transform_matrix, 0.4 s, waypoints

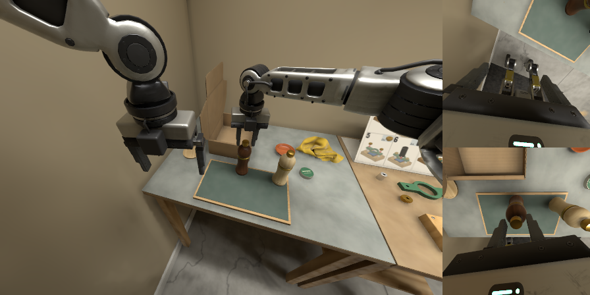R 522 -52 175, 0 0 -100, 1 -100 0, 41. L 320 121 268, 0 0 -100, 0 -100 0, 110. Base. Camera 123 6 508, 74 5 -67, 7 -100 0
right matrix: 1.000 0.013 0.000 0.522 0.013 -1.000 0.001 -0.052 0.000 -0.001 -1.000 0.175; gripper: 0.041
left matrix: 1.000 0.000 0.001 0.320 0.000 -1.000 -0.001 0.121 0.001 0.001 -1.000 0.268; gripper: 0.110
base: 0.000 0.000 0.000

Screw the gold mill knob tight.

right matrix: 0.820 0.573 -0.001 0.522 0.573 -0.820 0.002 -0.052 0.000 -0.002 -1.000 0.174; gripper: 0.001
left matrix: 1.000 0.000 0.001 0.319 0.000 -1.000 0.000 0.121 0.001 0.000 -1.000 0.268
